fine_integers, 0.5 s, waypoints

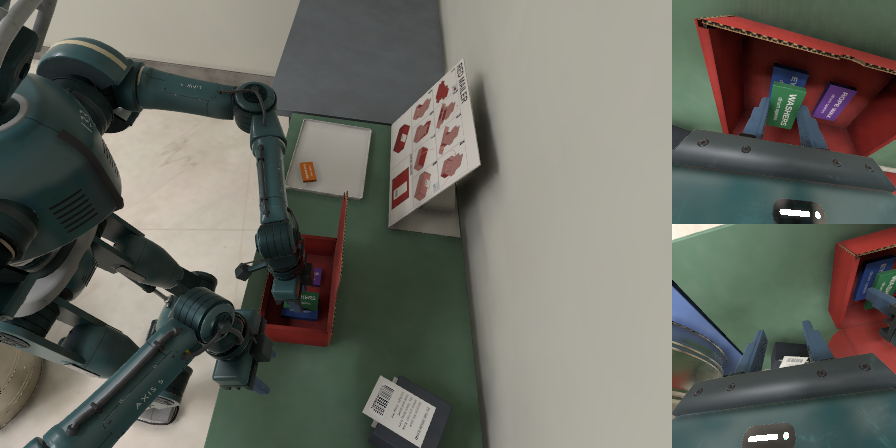R 465 -226 146, 34 -1 -94, -2 100 -1, 50. L 496 -39 62, 20 0 -98, -1 100 0, 39. Base. Camera 549 -448 867, 1 61 -79, 99 10 8
46483,-22600,14625,-296,27967,-153,5006,49627,-3882,6204,-193,29390,-29,3910,0,0,0

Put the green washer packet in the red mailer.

46476,-22595,14614,-294,27969,-137,5006,49639,-3840,3571,-196,29357,-90,3122,-3,-11,-1
